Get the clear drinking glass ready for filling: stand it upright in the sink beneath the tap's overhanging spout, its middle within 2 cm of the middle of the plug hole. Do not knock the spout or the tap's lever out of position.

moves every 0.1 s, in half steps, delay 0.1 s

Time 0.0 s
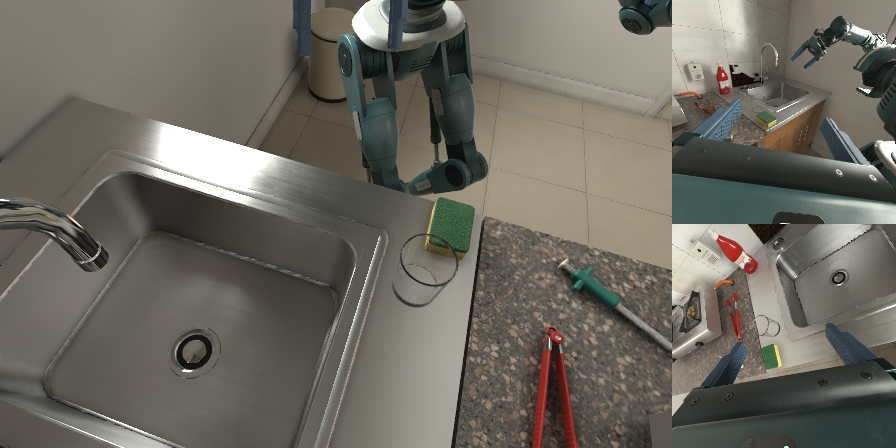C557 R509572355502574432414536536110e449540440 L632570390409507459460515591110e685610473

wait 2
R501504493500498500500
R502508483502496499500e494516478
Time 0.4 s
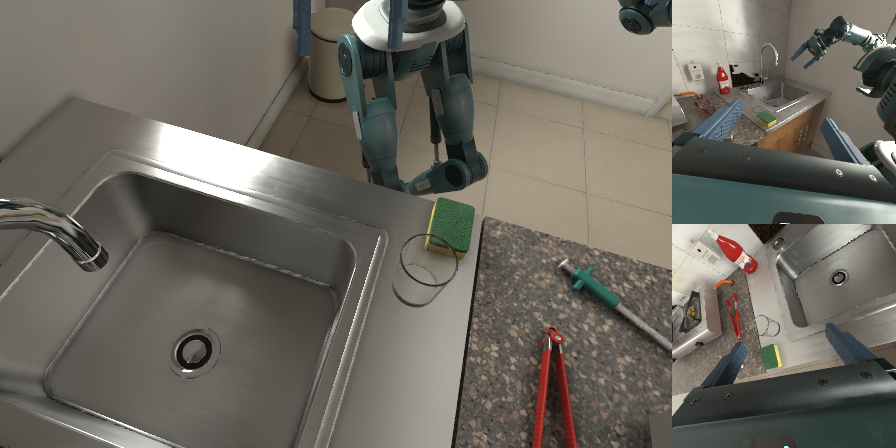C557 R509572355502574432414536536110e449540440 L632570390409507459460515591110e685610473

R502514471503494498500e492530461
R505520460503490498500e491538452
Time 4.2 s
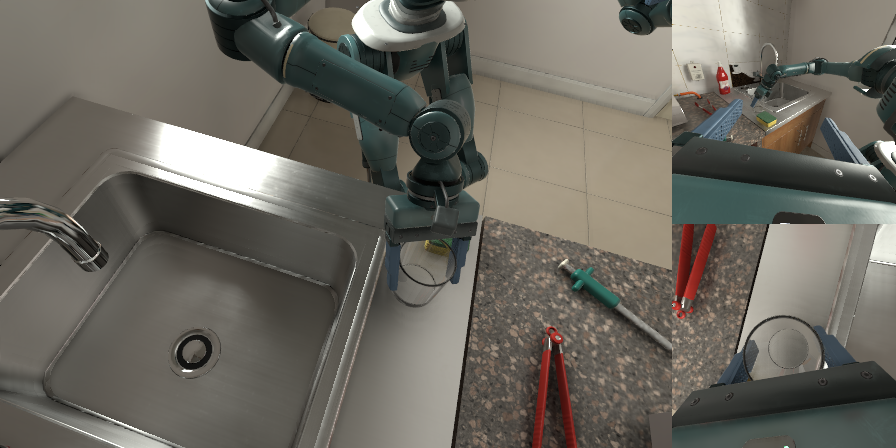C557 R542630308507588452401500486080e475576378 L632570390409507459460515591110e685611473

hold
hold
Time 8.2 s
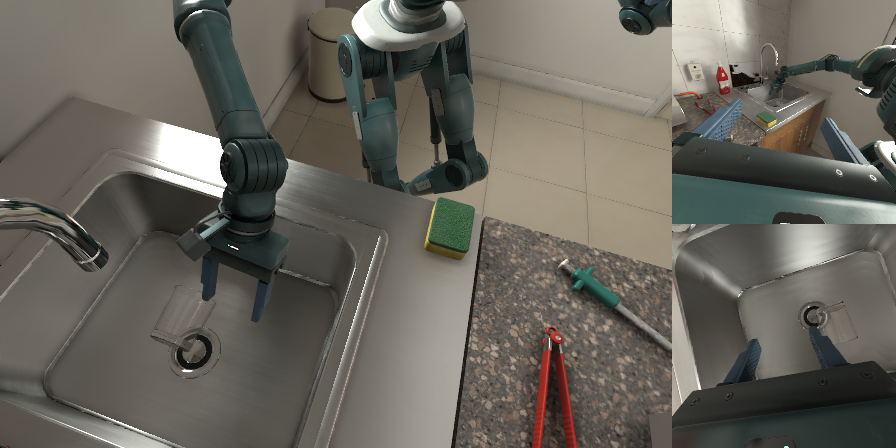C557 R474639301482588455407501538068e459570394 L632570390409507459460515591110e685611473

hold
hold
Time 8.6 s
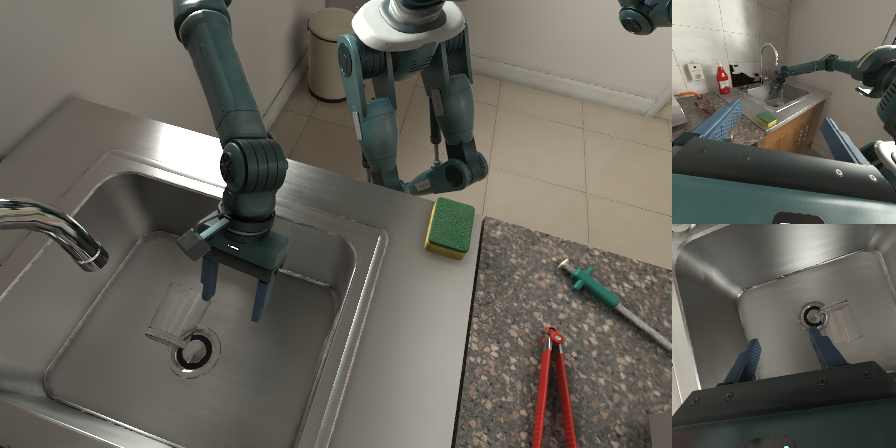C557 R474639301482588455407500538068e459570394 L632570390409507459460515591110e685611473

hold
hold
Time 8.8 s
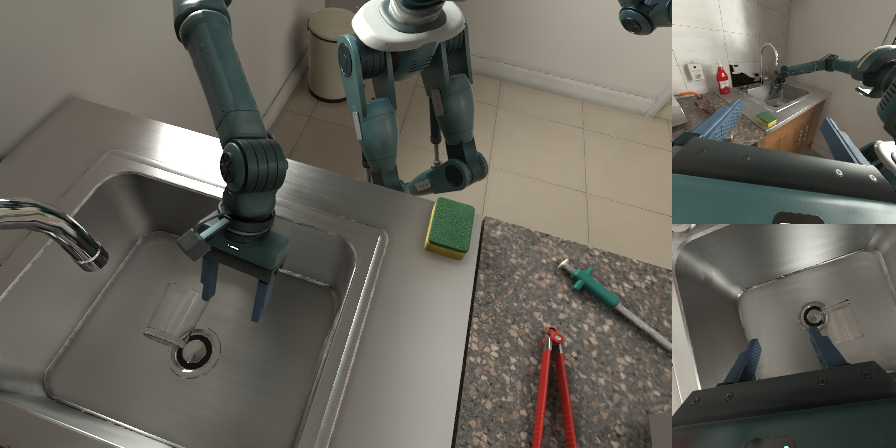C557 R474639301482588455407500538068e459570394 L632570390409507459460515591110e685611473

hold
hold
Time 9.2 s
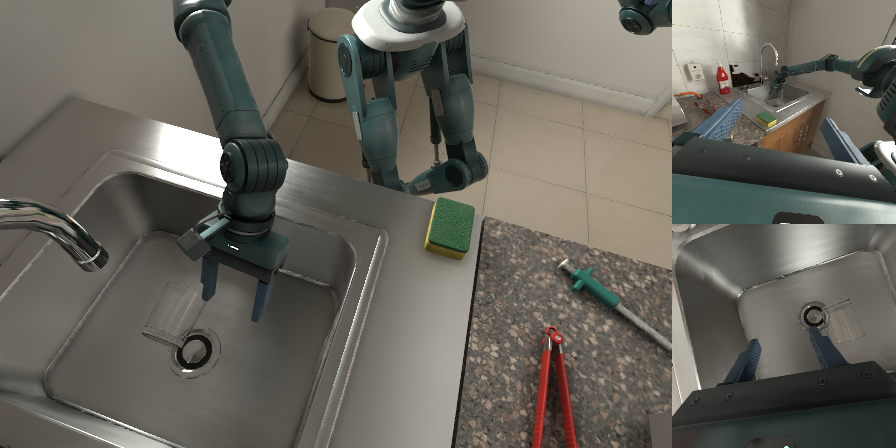C557 R474639301482588455407500538068e459570394 L632570390409507459460515591110e685611473

R476516518502498499540
R458524531502496499536
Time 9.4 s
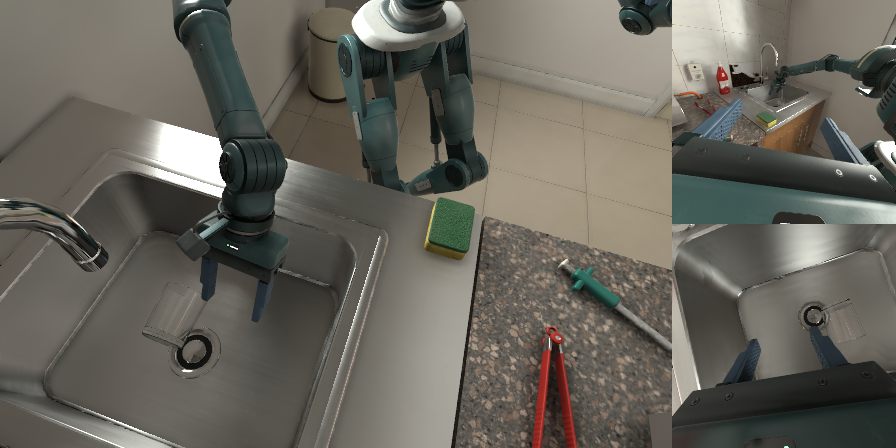C557 R473640302483588456407501537074e458570395 L632570390409507459460515591110e685611473

R446534539503494498500
R438540544506492499500
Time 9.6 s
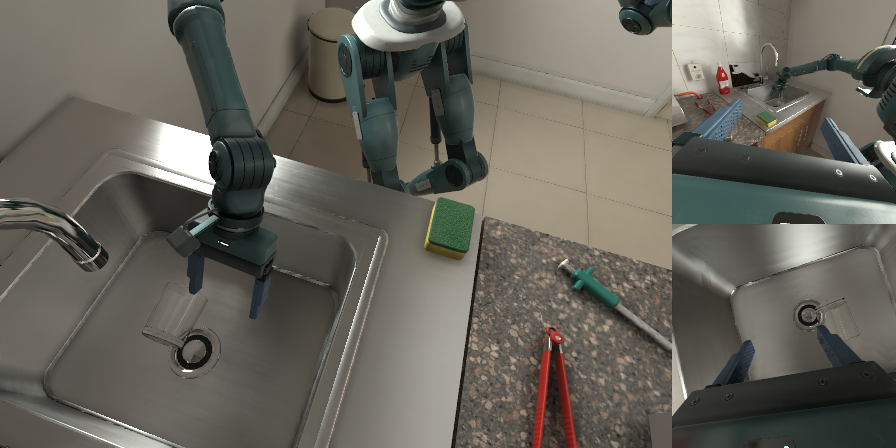C557 R469642305484588456407501536092e456568397 L632570390409507459460515591110e685611473

R435544544506492499500
R435548539506492499500
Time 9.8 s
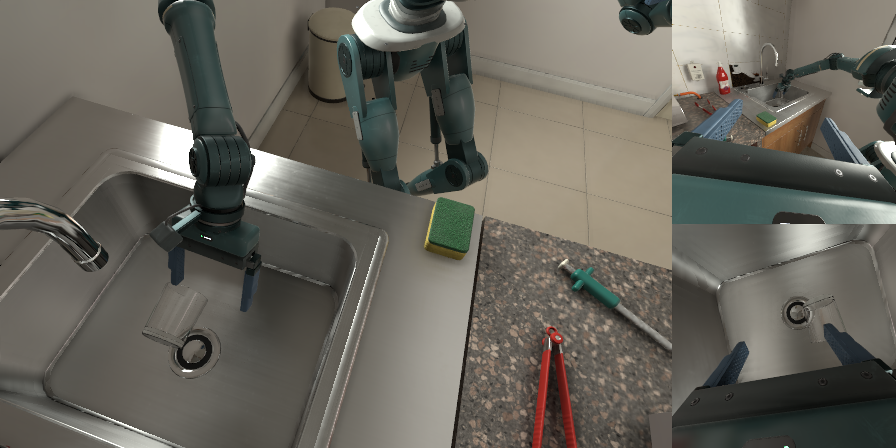C557 R462647309485589457406500533110e455566401 L632570390409507459460515591110e685611473

R437552535506492499500
R445560524504494500500
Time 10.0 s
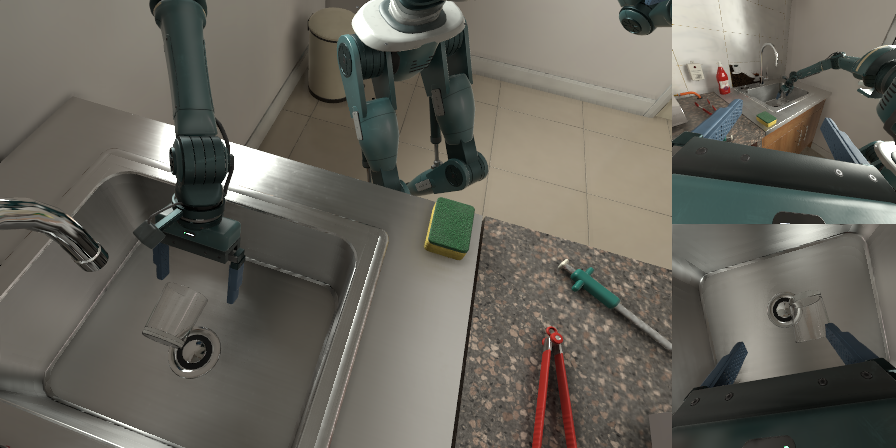C557 R455652314487590459405500530110e454565402 L632570390409507459460515591110e685611473

R451568511502496499500
R466574496
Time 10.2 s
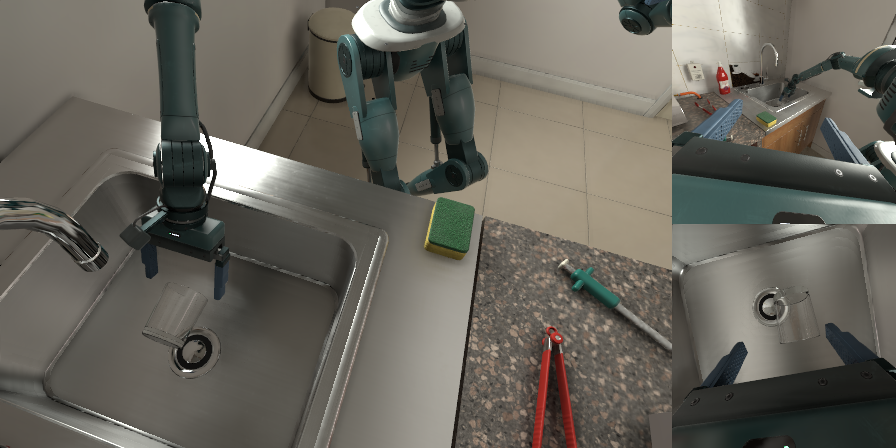C557 R449658317488591460404500528110e454566402 L632570390409507459460515591110e685611473

R478572485
R487562482501500502500
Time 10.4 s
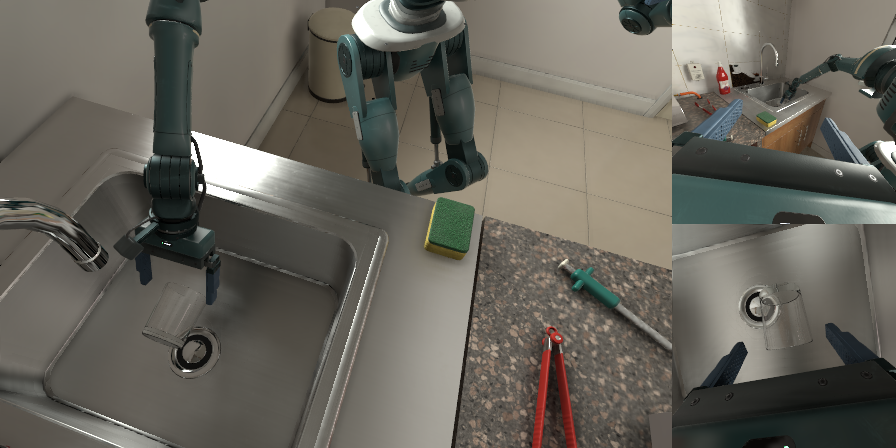C557 R445667317490591460404501527110e456570399 L632570390409507459460515591110e685611473

R492548482
R497532486
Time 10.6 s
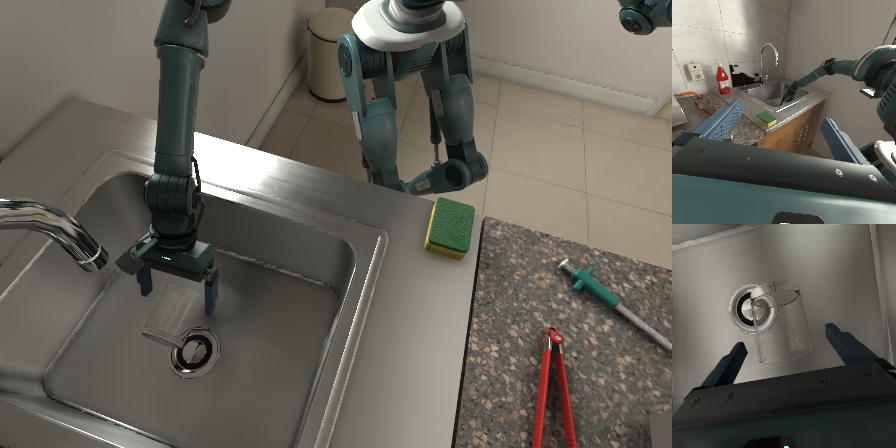C557 R443674315489591461404500527110e459576395 L632570390409507459460515591110e685611473

R499520489
R497510495
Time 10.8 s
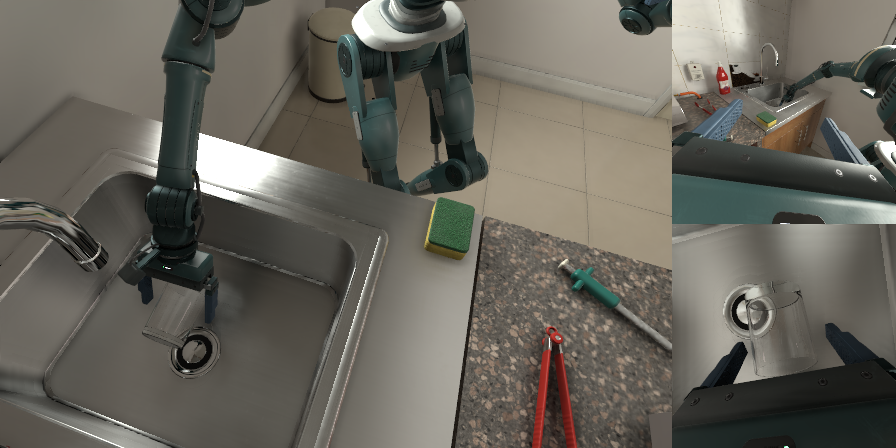C557 R443678313489591461404500527110e461580392 L632570390409507459460515591110e685611473

hold
R500500500
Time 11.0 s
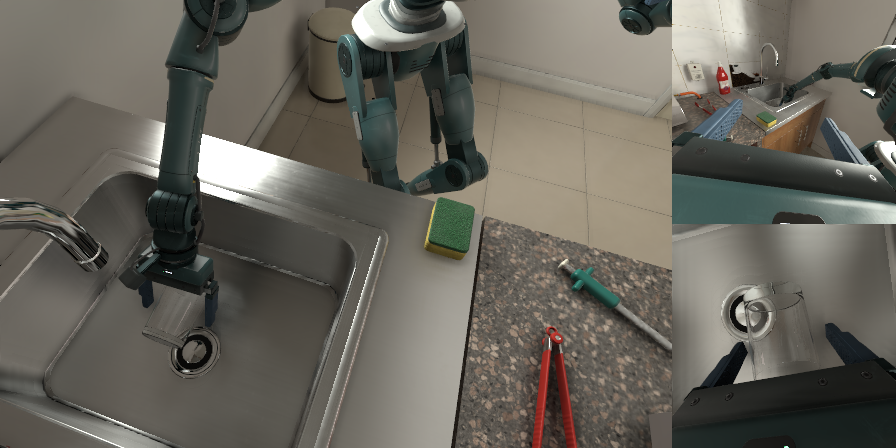C557 R442679313489591461404500527110e462581392 L632570390409507459460515591110e685611473

hold
R500500500500500500496
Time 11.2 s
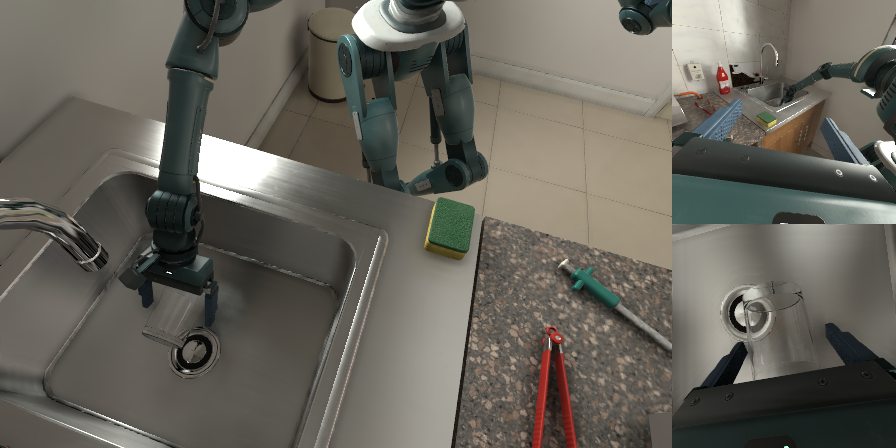C557 R442679313489591461404500527110e462581392 L632570390409507459460515591110e685611473

hold
hold
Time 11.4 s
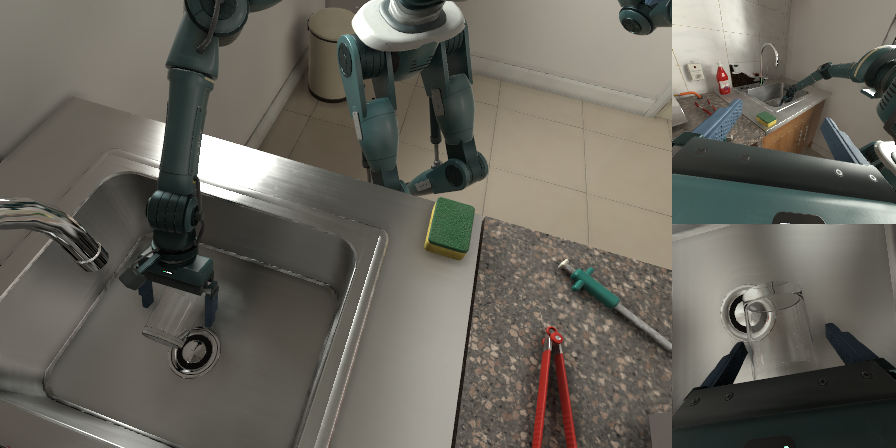C557 R443679313489591461404500527109e462581392 L632570390409507459460515591110e685611473

R500500500500500500496
hold
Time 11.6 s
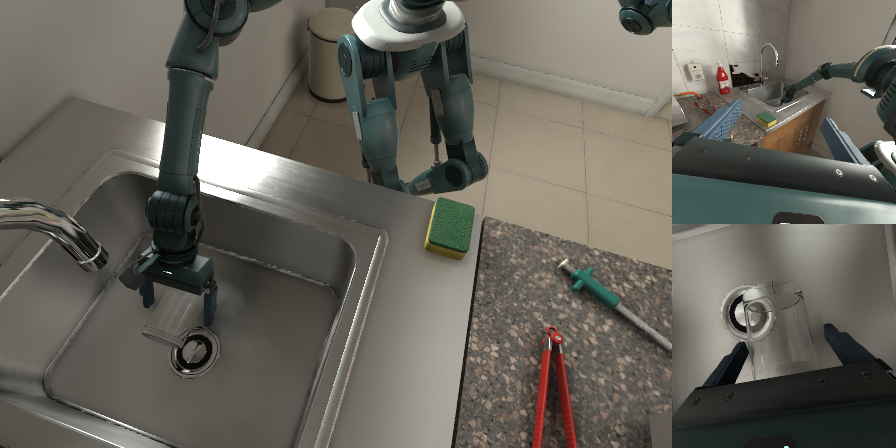C557 R442679313489591461404500527106e462581392 L632570390409507459460515591110e685611473

R500500500500500500496
hold
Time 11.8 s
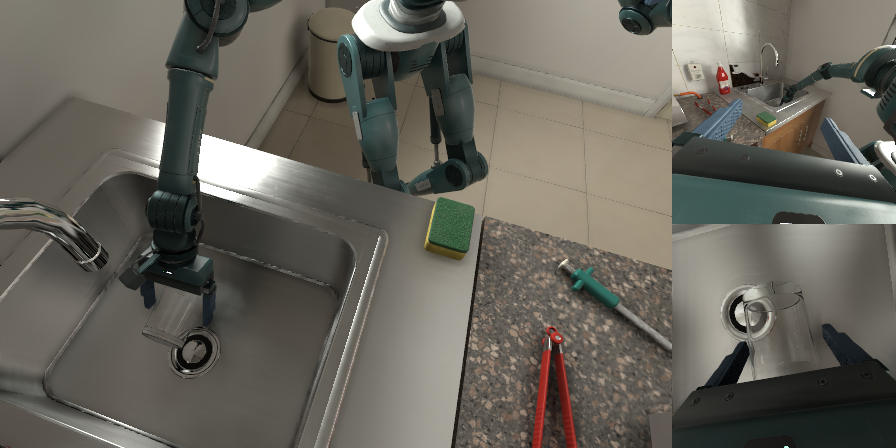C557 R442679313489591461404500527102e462581392 L632570390409507459460515591110e685611473

R500500500500500500496
hold
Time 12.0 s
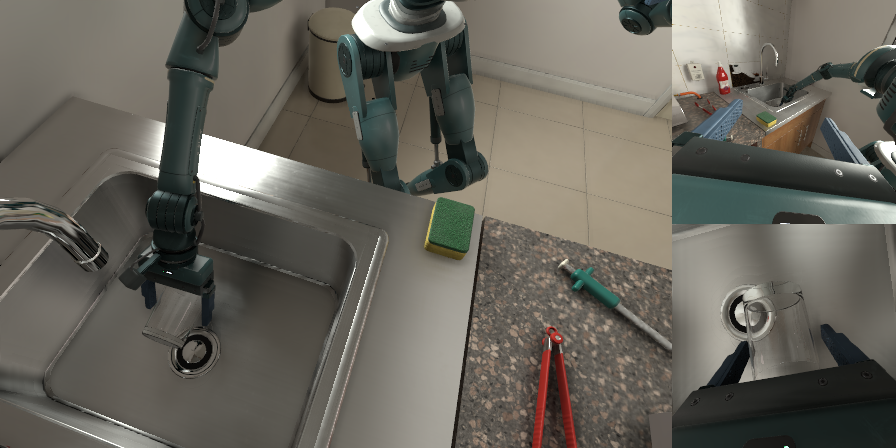C557 R442679313489591461404500527098e462581392 L632570390409507459460515591110e685611473

R500500500500500500496
hold
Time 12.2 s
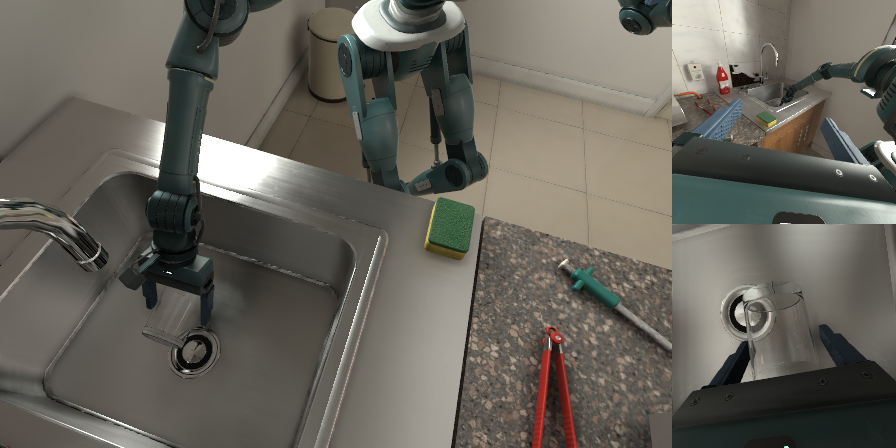C557 R442679313489591461404500527094e462581392 L632570390409507459460515591110e685611473

R500500500500500500496
hold
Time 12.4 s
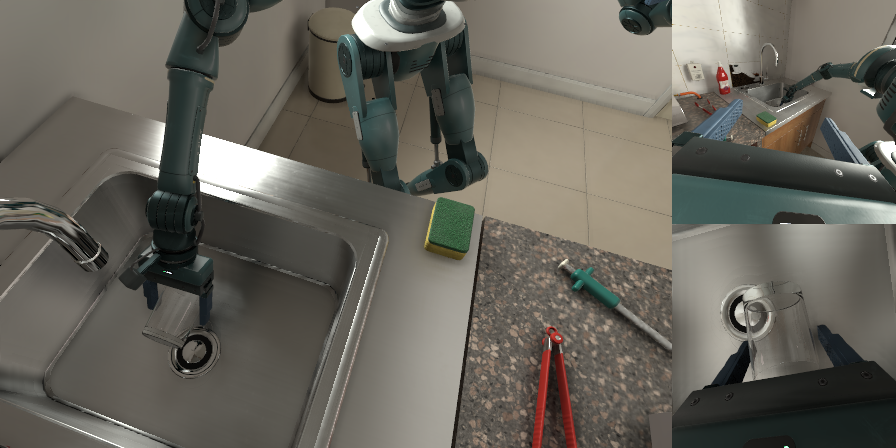C557 R442679313489591461404500527090e462581392 L632570390409507459460515591110e685611473

R500500500500500500496
hold
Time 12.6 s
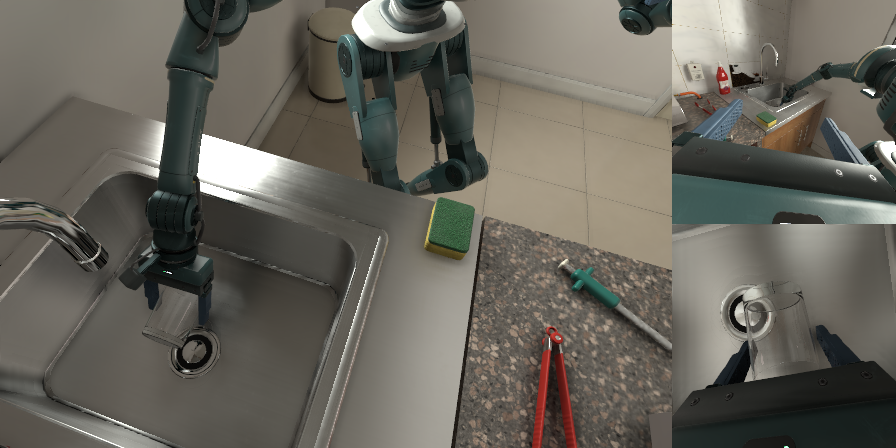C557 R442679313489591461404500527086e462581392 L632570390409507459460515591110e685611473

R500500500500500500496
hold
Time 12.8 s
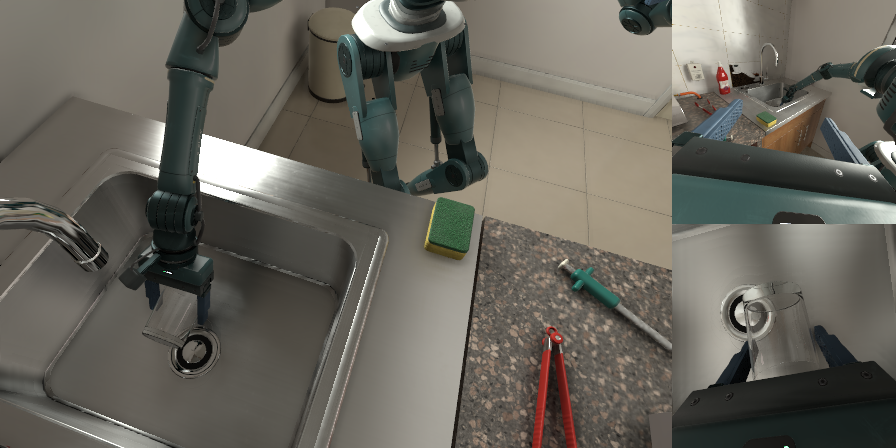C557 R442679313489591461404500527082e462581392 L632570390409507459460515591110e685611473

R500500500500500500496
hold
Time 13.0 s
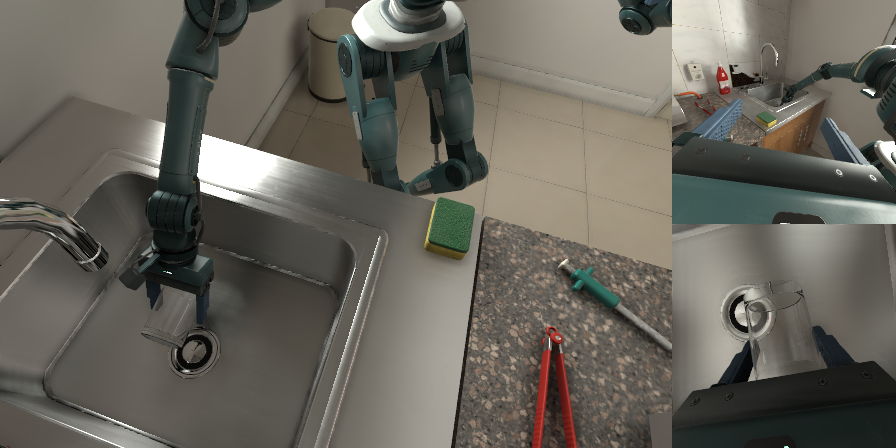C557 R442679313489591461404500527078e462581392 L632570390409507459460515591110e685611473

hold
hold
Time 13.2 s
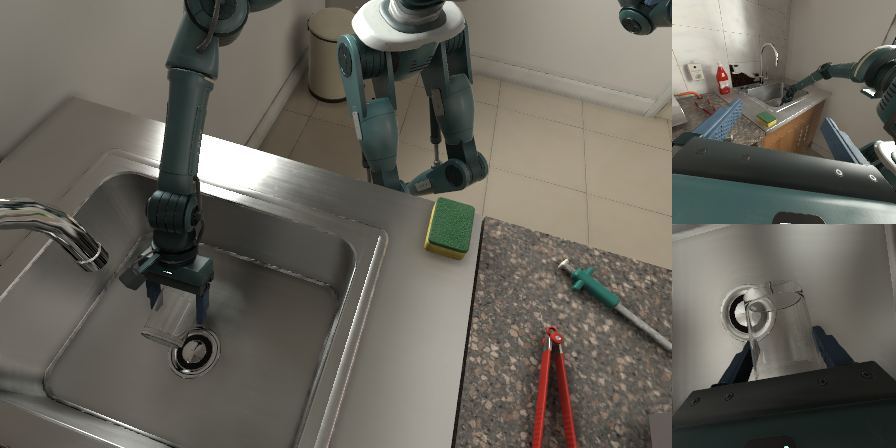C557 R442679313489591461404500527078e462581392 L632570390409507459460515591110e685611473

hold
hold
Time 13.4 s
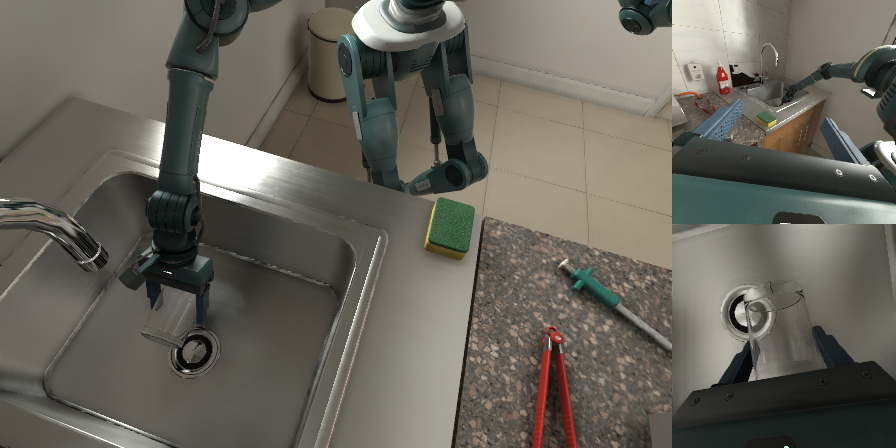C557 R443679313489591461404500527077e462581392 L632570390409507459460515591110e685611473

hold
hold
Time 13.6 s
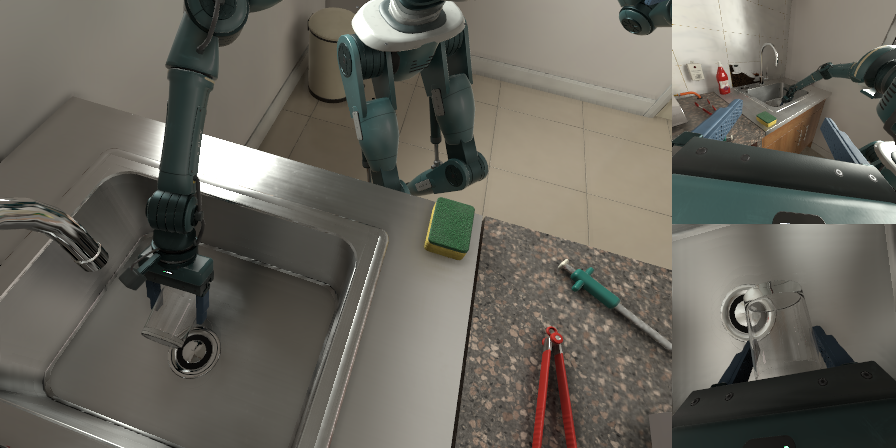C557 R443679313489591461404500527077e462581392 L632570390409507459460515591110e685611473

hold
hold
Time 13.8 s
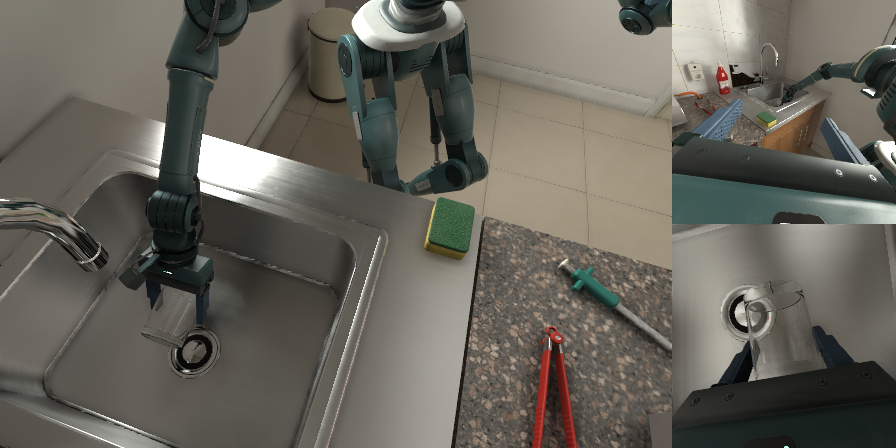C557 R443679313489591461404500527077e462581392 L632570390409507459460515591110e685611473

hold
R499488498
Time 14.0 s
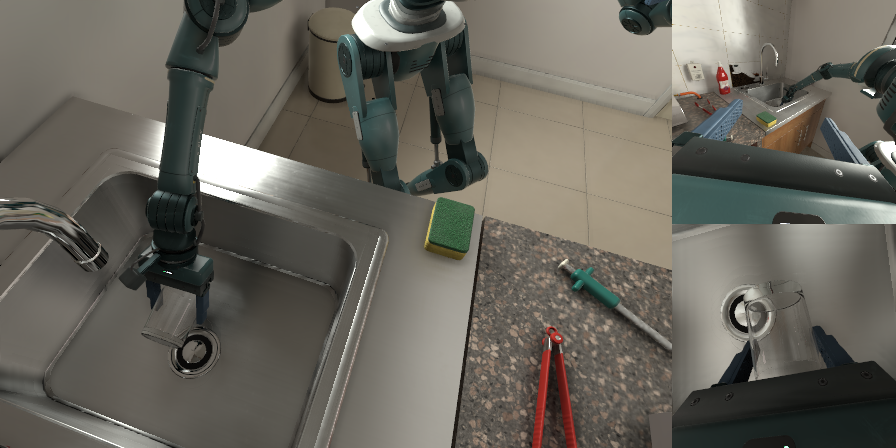C557 R443679313489591461404500527077e462581392 L632570390409507459460515591110e685611473

R498476497
R497468495
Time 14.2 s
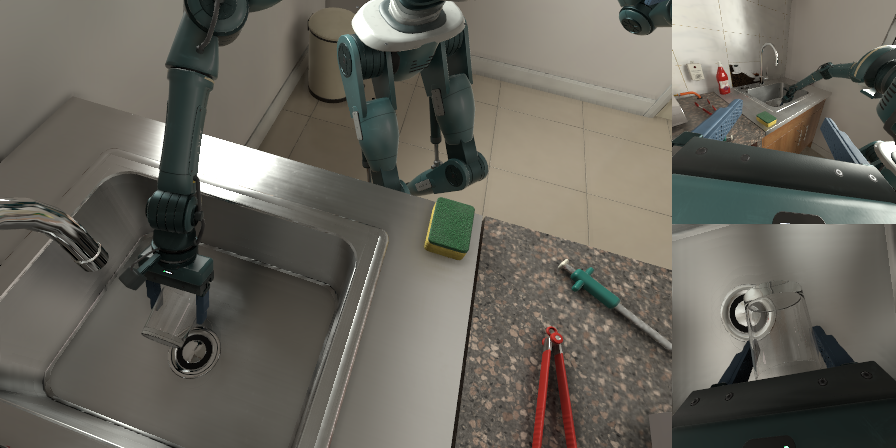C557 R443679313489591461404500527078e462581392 L632570390409507459460515591110e685611473

R499468494
R497468490
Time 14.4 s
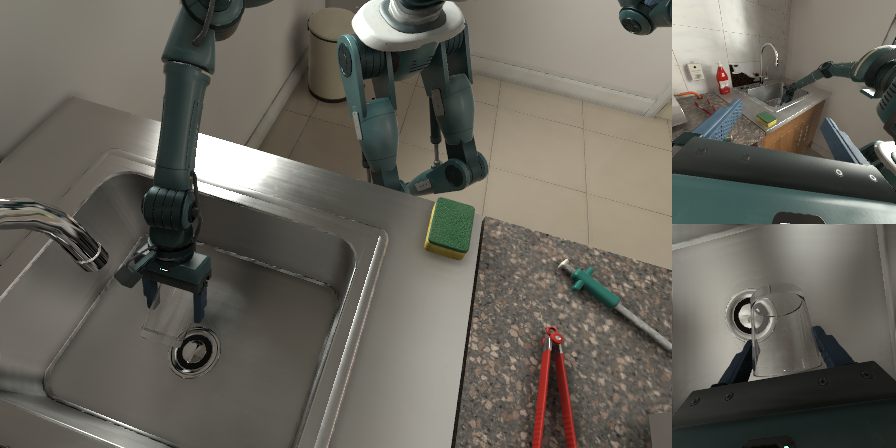C557 R442675312489591461404500527078e461579392 L632570390409507459460515591110e685611473

R497468486
R495472480
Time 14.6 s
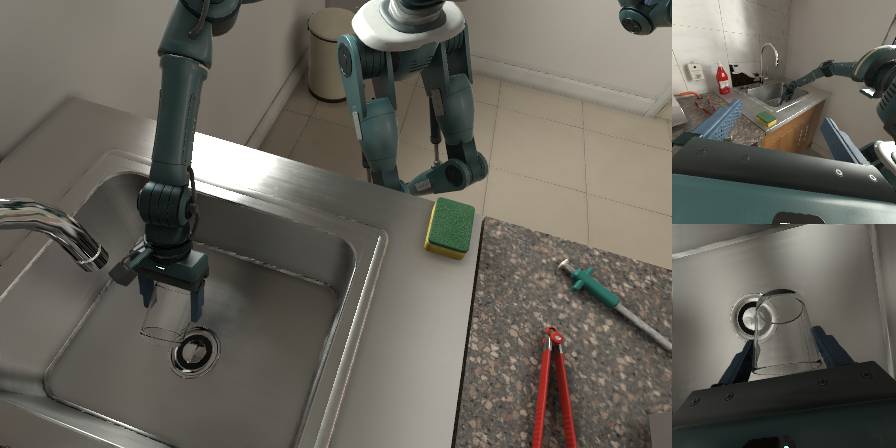C557 R442672311489591461404500527077e460577393 L632570390409507459460515591110e685611473

R493478476
R493486476500500500506
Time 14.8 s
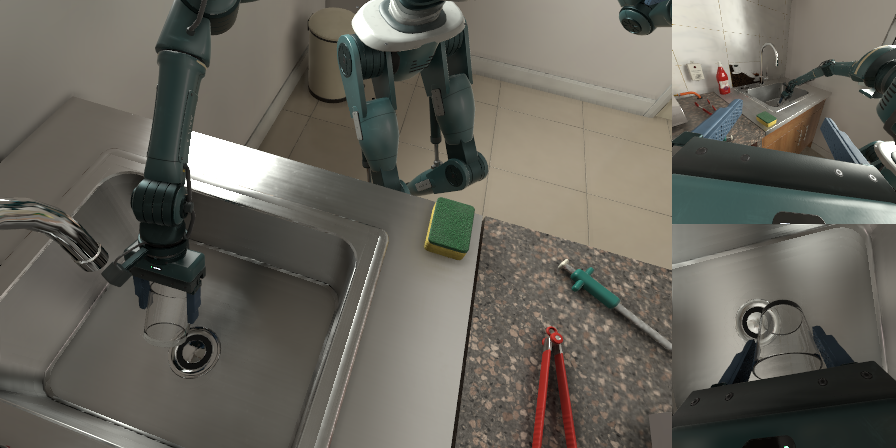C557 R441669309489591461404500527077e461577393 L632570390409507459460515591110e685611473

R493490476
R494494481500500500506
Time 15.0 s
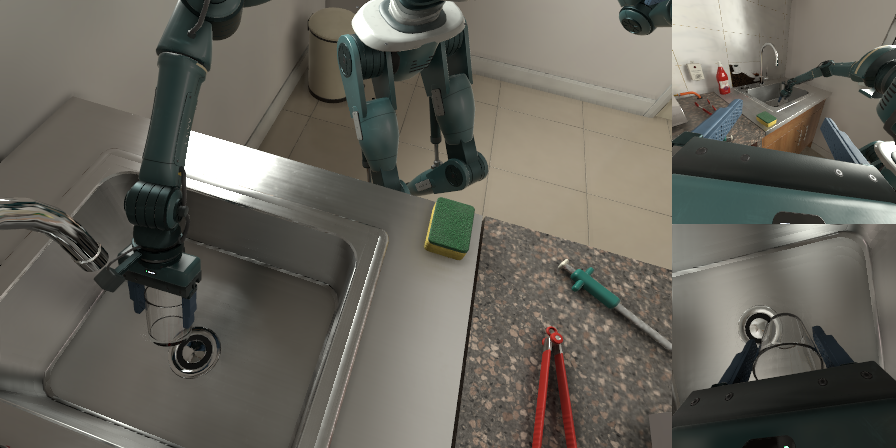C557 R441667306489591461404500527076e462578391 L632570390409507459460515591110e685611473

R498498488500500500506
R499500494500500500506
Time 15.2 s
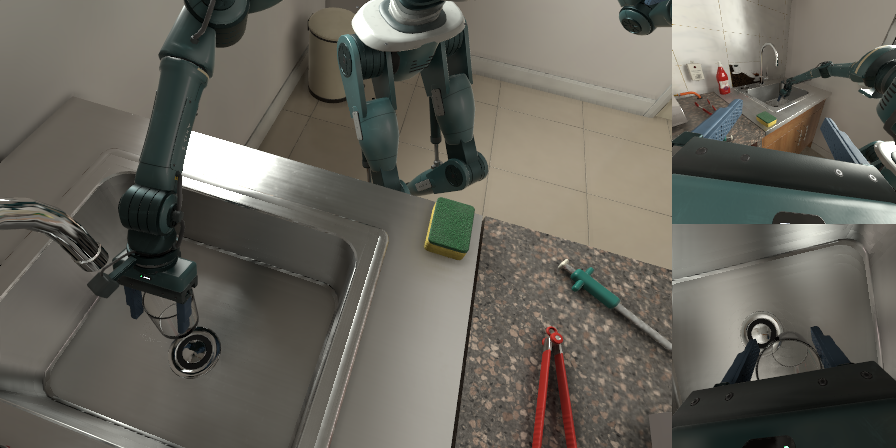C557 R440667304489591461404500527072e464580389 L632570390409507459460515591110e685611473

R499502498500500500506
R500502500500500500506
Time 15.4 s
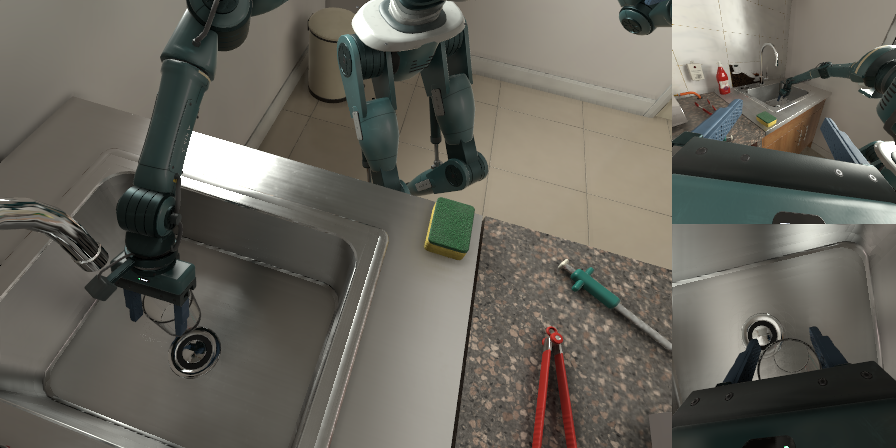C557 R440666303489591461404500527069e465580389 L632570390409507459460515591110e685611473

hold
R500500500
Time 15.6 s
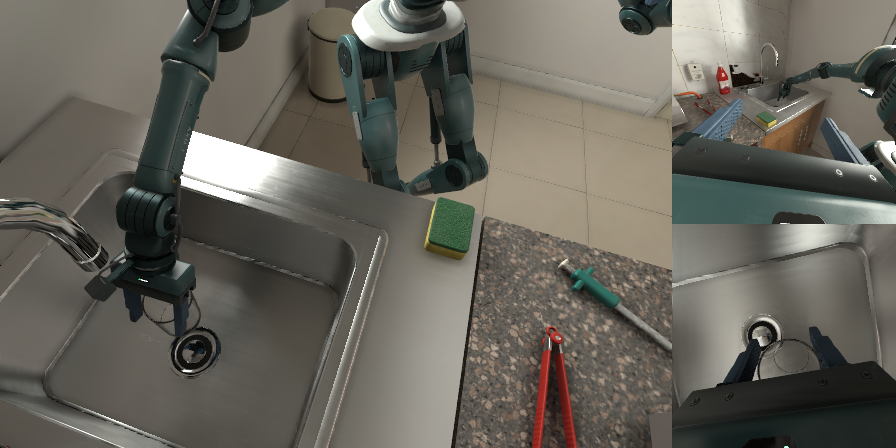C557 R440666303489591461404500527068e465580389 L632570390409507459460515591110e685611473

hold
hold
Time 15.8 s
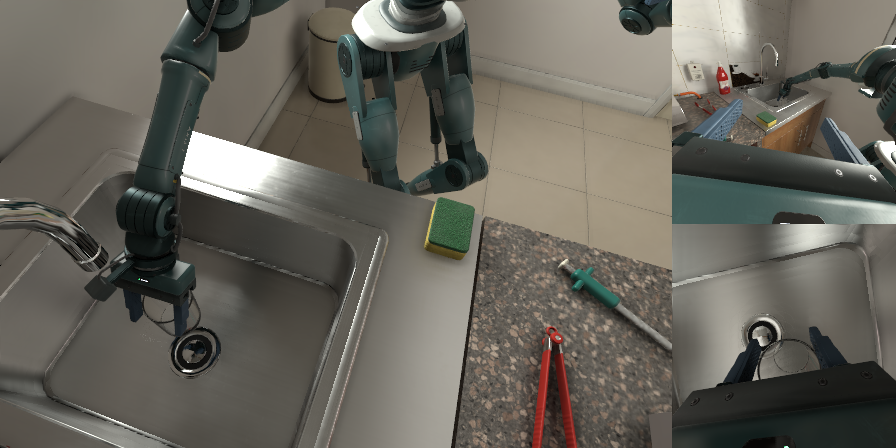C557 R440666303489591461404500527068e465580389 L632570390409507459460515591110e685611473

hold
hold
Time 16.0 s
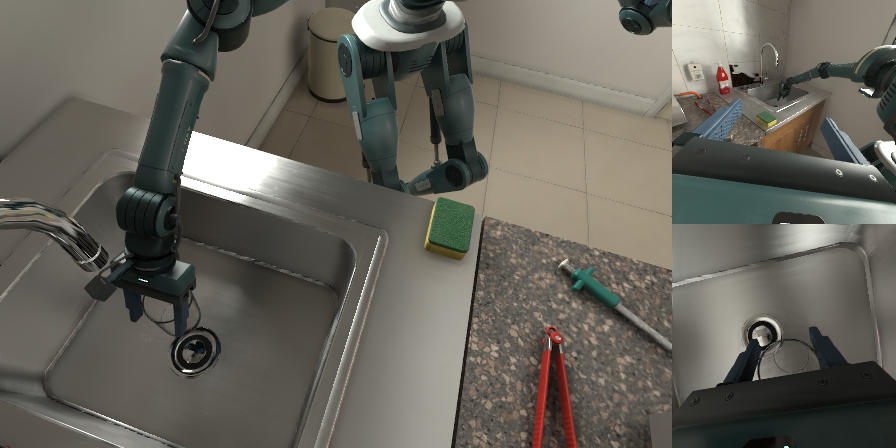C557 R440666303489591461404500527068e465580389 L632570390409507459460515591110e685611473

R500500500500500500534
hold
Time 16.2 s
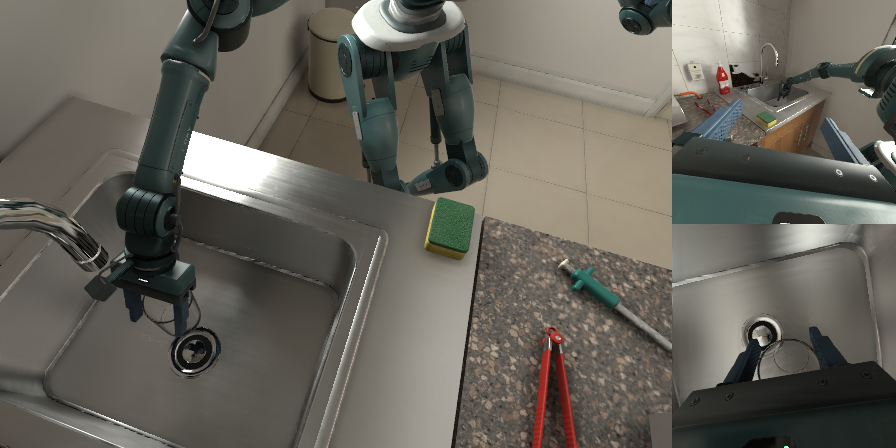C557 R440666303489591461404500527068e465580389 L632570390409507459460515591110e685611473

hold
hold
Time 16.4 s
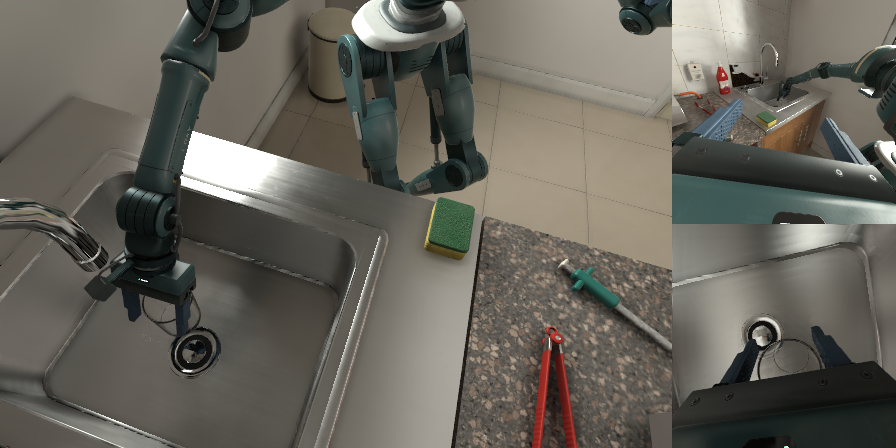C557 R440667303489591461404500527079e465580389 L632570390409507459460515591110e685611473

hold
hold
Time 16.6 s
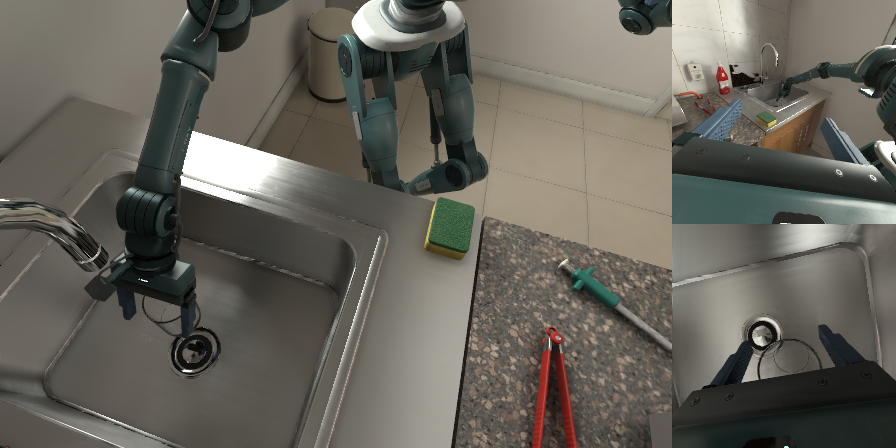C557 R440667303489591461404500527097e465580389 L632570390409507459460515591110e685611473

hold
R501506506498500501500
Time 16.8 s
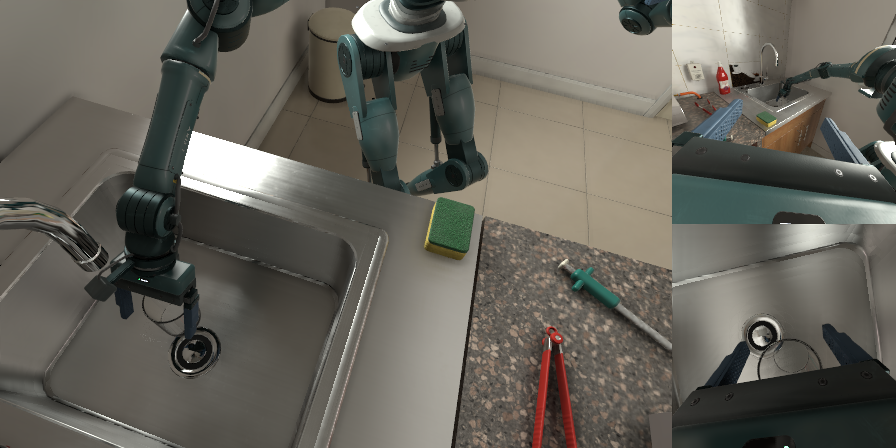C557 R440667303489591461404500527102e465580389 L632570390409507459460515591110e685611473

R501514513497500502500
R503520521496500500500
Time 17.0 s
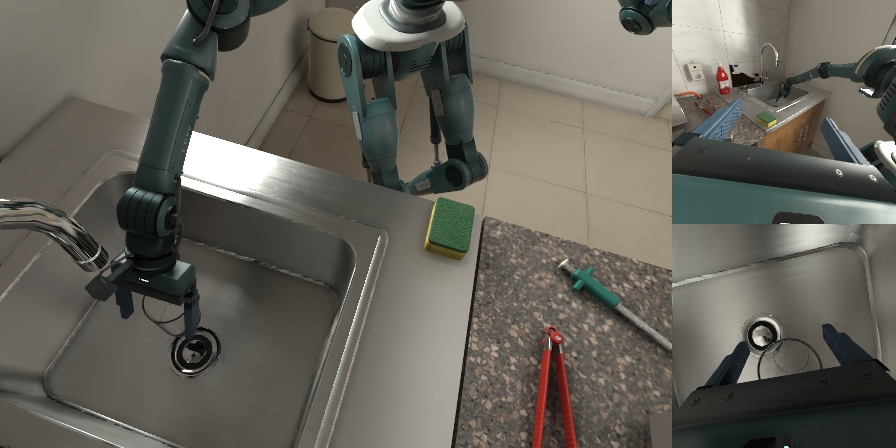C557 R440667304489591460404500527102e464580389 L632570390409507459460515591110e685611473

R507524524494500501500
R505520520
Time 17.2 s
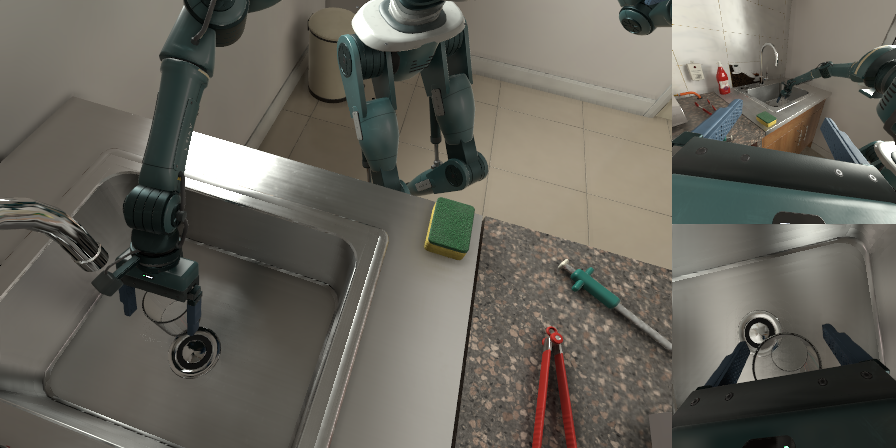C557 R440669306489590459404500527102e463579391 L632570390409507459460515591110e685611473

R503514514497500502500
R500506509
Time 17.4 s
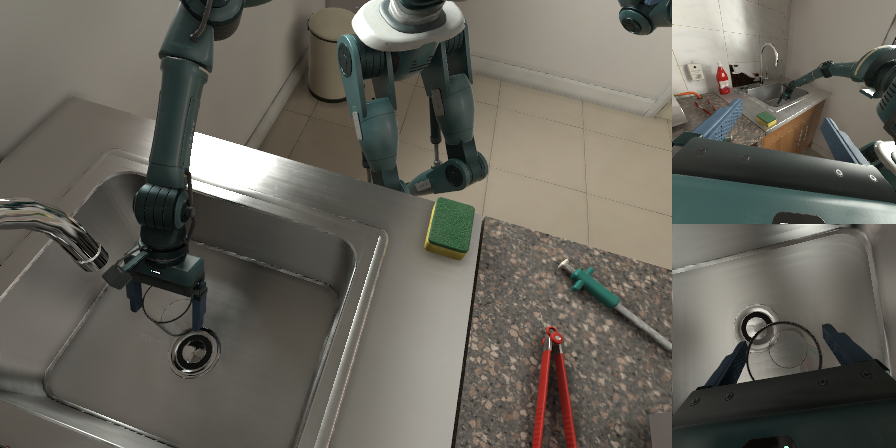C557 R441671308488590457404500527102e461579392 L632570390409507459460515591110e685611473

R500502504
hold
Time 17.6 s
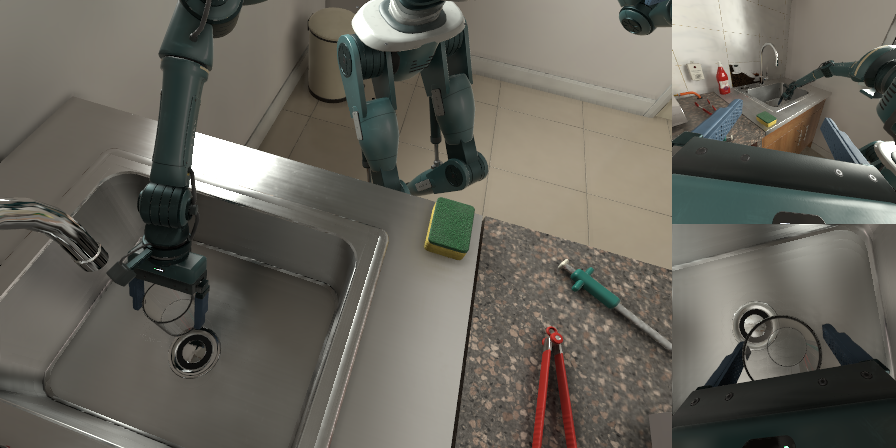C557 R441672309487589456404500527102e461578393 L632570390409507459460515591110e685611473

hold
R500500500499500498465
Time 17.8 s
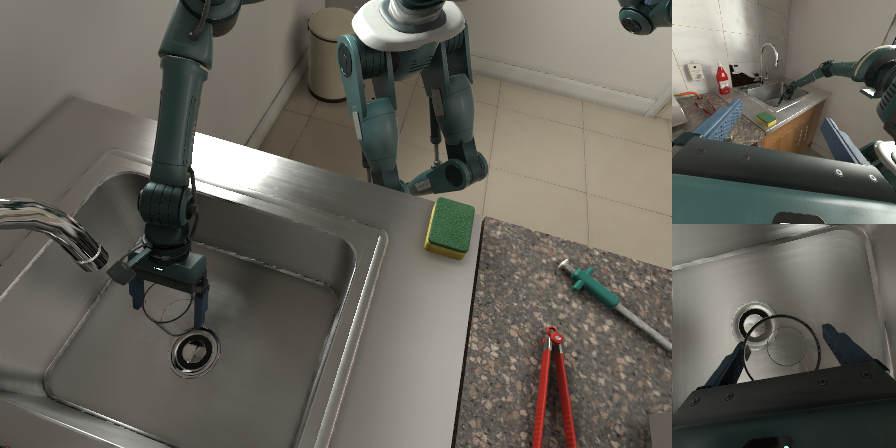C557 R441672309487589456404500527102e461578393 L632570390409507459460515591110e685611473

hold
hold
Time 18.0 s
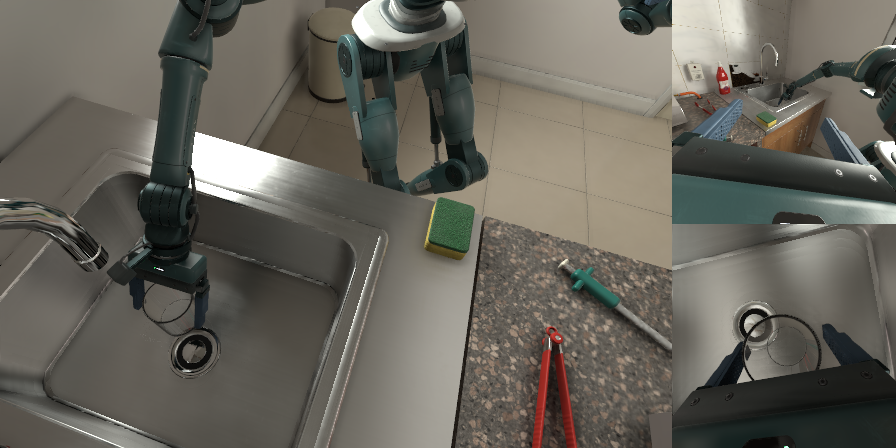C557 R441672309488589456404500527099e461578393 L632570390409507459460515591110e685611473

hold
R500500500
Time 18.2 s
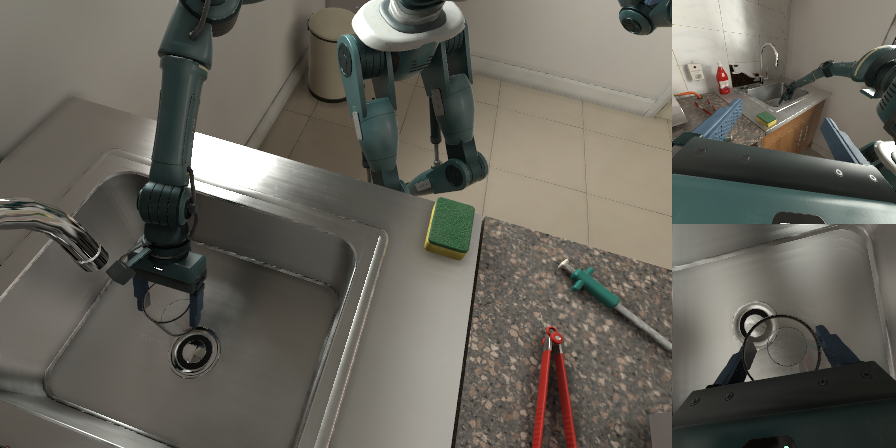C557 R441672309488589456404501527081e461578393 L632570390409507459460515591110e685611473

hold
hold
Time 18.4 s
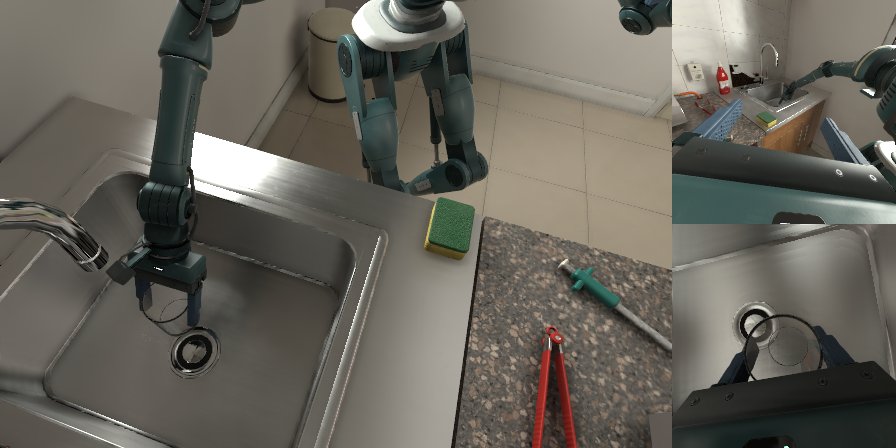C557 R441672309488589456404501527078e461578393 L632570390409507459460515591110e685611473

hold
R505492493501502502500
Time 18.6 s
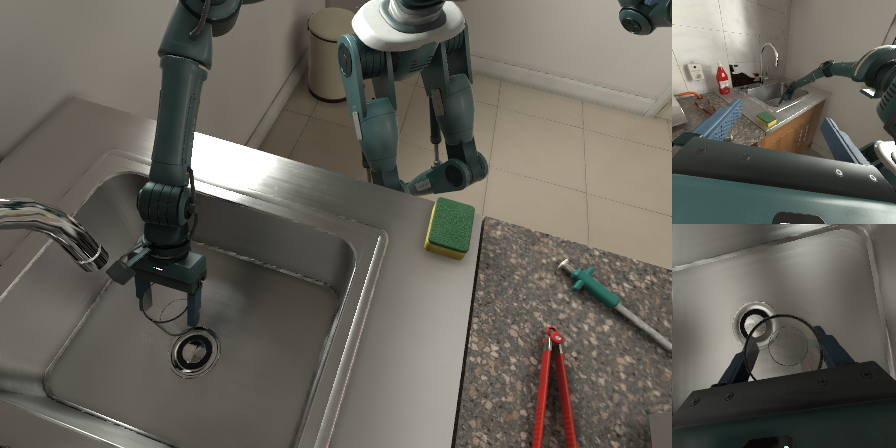C557 R441672309488589456404501527078e461578393 L632570390409507459460515591110e685611473

R509484483501504502500
R520482466500506500500
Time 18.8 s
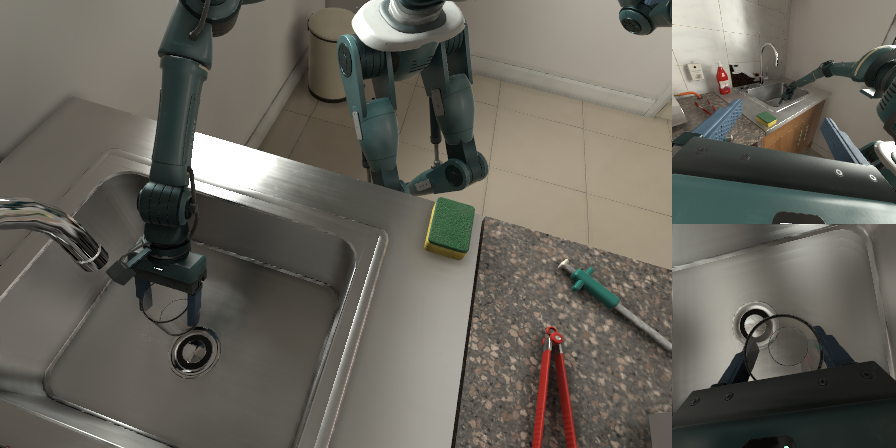C557 R441672309487589456404500528078e461578393 L632570390409507459460515591110e685611473

R526484453500508500500
R532492450500508500500
